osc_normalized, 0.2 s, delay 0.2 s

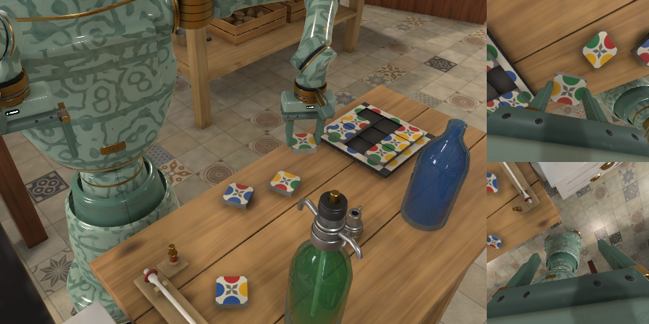R 385 -145 1007, 0 0 -100, 0 -100 0, 110. L 350 400 831, -1 -1 -100, -37 -93 1, 55. Base. Camera 1016 -83 1465, -68 33 -65, 45 89 -1

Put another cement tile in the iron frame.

[0.000, 0.000, 0.000, 0.000, 0.000, 0.000, -1.00, -0.086, 0.321, 0.000, -0.009, 0.003, -0.289, 0.18, 0.000, 0.000, 0.000]
